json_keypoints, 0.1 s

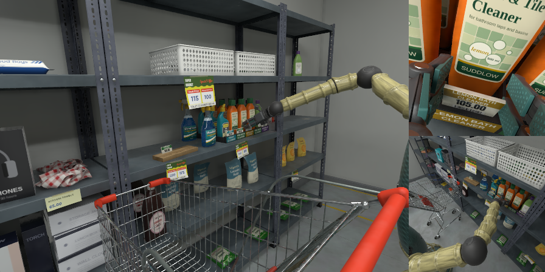R 1043 -278 455, 87 5 -49, 6 -100 0, 65. Base. Camera 90 964 709, 73 -65 -21, -67 -74 -4
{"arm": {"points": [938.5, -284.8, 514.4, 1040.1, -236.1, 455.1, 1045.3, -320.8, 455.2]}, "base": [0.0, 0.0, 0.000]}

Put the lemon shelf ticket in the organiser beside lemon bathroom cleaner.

{"arm": {"points": [938.7, -285.2, 512.6, 1040.6, -241.8, 453.5, 1045.2, -316.0, 453.5]}}
